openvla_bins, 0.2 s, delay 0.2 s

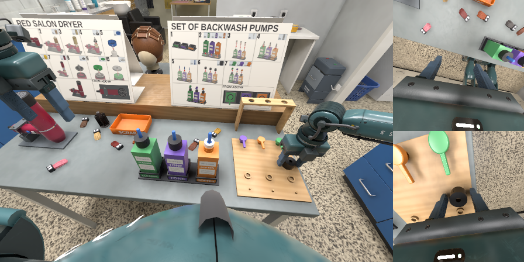R 322 110 518, 1 70 72, 100 5 -6, 53. L -323 -36 325, 0 69 72, 100 2 -2, 76. Base. Head 5 46. Camera 465, 0 -69 -72

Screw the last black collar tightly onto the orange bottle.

128 128 128 128 128 128 46 128 128 128 128 128 128 177 128 128 128 128 128
